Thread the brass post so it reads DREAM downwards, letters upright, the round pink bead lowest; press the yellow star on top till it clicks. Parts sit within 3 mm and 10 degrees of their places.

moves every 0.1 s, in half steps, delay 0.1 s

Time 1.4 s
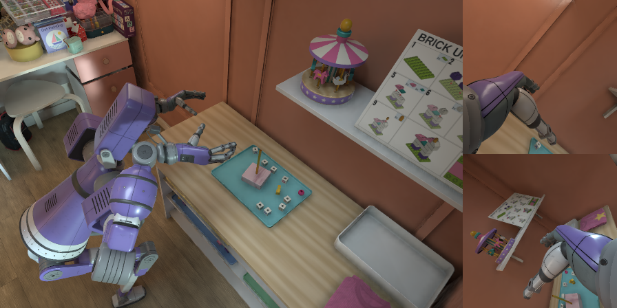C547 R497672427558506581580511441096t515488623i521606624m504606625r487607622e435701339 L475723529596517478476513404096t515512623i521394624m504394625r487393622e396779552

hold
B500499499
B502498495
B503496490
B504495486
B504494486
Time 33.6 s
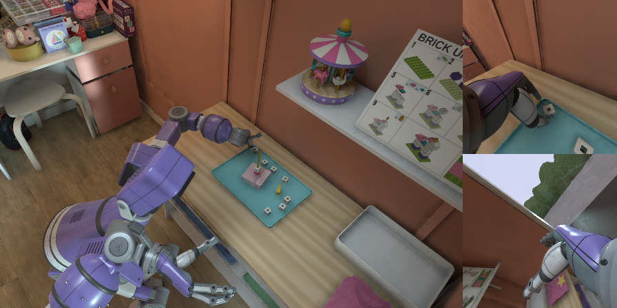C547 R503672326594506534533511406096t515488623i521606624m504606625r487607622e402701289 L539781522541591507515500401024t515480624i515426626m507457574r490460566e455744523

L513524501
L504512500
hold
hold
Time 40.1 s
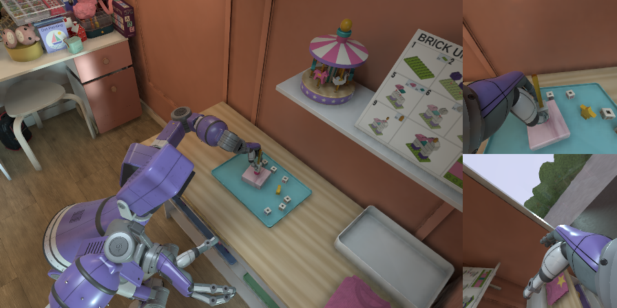C547 R503672326594506534533511406096t515488623i521606624m504606625r487607622e402701289 L542766483535591478447500415014t516475624i515436625m507455562r490456556e458742523

Lm500501506r500503506
Lt500501500i500496500m499500507r500503507
Lt500499500m499500506r500501505
Lm500500505r500500504
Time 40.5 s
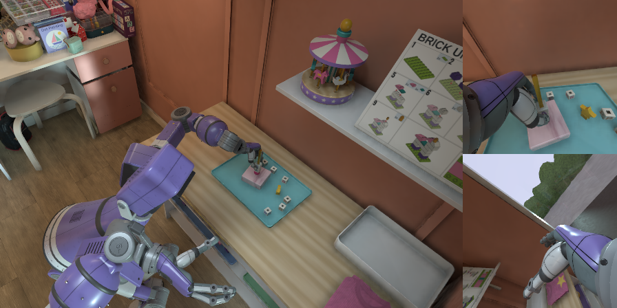C547 R503672326594506534533511406096t515488623i521606624m504606625r487607622e402701289 L542766483535591478447500415020t515478624i515430625m506456569r490460563e458742523

Lm500501503
L490498508m500500502
L474492519500502500500
L467488529502510501500
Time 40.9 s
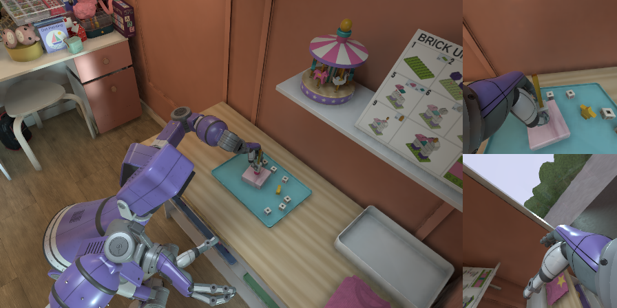C547 R503672326594506534533511406096t515488623i521606624m504606625r487607622e402701289 L540766484535591478447500415019t516477624i515429625m506457573r490460566e455741524

L473488535504522500500m500500501
L487494532504532500500
L505500525504538500500
L519504515506538502500
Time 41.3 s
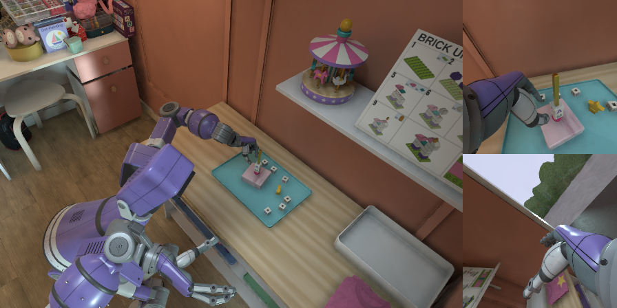C547 R503672326594506534533511406096t515488623i521606624m504606625r487607622e402701289 L536764490530592474433501426019t516477624i515429625m506457574r490460566e443737526

L526506512506538502500
L526506512504538500500
L526506512504538500500
L526506512506538499500
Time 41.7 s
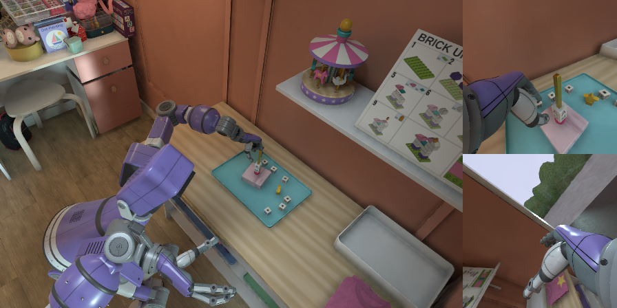C547 R503672326594506534533511406096t515488623i521606624m504606625r487607622e402701289 L541765492522593471415503447019t516477624i515429625m506457574r490460566e442737526

L530508510506538499500
L530510510507538500500
L529512507506538502500
L529512507506538502500
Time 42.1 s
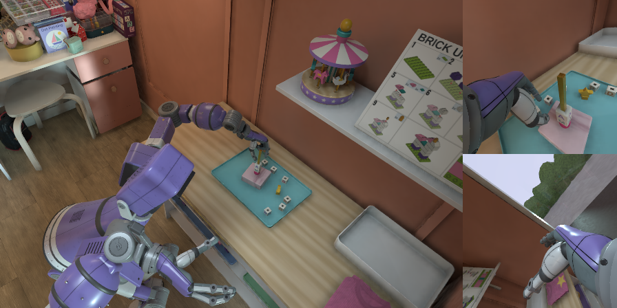C547 R503672326594506534533511406096t515488623i521606624m504606625r487607622e402701289 L546767494513594470404505472019t516477624i515429625m506457574r490460566e447739526

L530512505504538500500
L530512505506538499500
L530512505507538500500
L530512505507538500500e549510486
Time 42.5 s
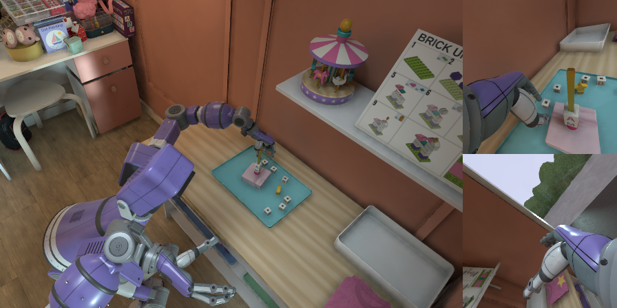C547 R503672326594506534533511406096t515488623i521606624m504606625r487607622e402701289 L552769496505595471400505499019t516477624i515429625m506457574r490460566e455742524

L531512503506538502500e552508481
L530510505506538502500e555508478
L530512505506538502500e559506474
L530512505507538500500e563510469
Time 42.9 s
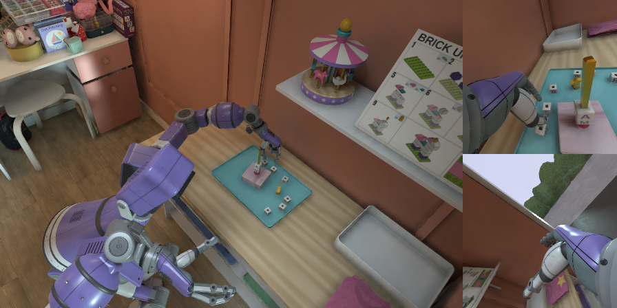C547 R503672326594506534533511406096t515488623i521606624m504606625r487607622e402701289 L558772497496597474404503526019t516477624i515429625m506457574r490460566e467744519

L531512503507538500500e566506464
L529514502506538502500
L528510504504536500500
L524508503504530500500
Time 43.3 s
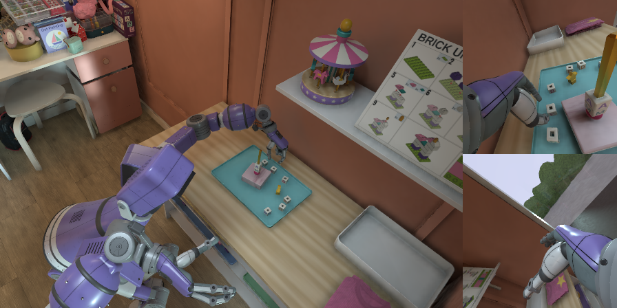C547 R503672326594506534533511406096t515488623i521606624m504606625r487607622e402701289 L564774498489597480414501552019t516477624i515429625m506457574r490460566e481744510

L517508504504522500500
L511506502503514499500
hold
hold
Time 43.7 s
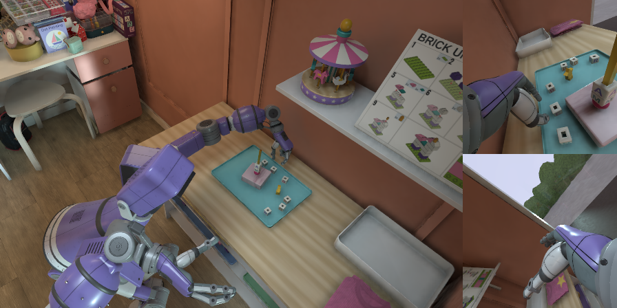C547 R503672326594506534533511406096t515488623i521606624m504606625r487607622e402701289 L567776498487598483423500563019t516477624i515429625m506457574r490460566e488743505

hold
L493510493
L486522484502500501500
L481532478
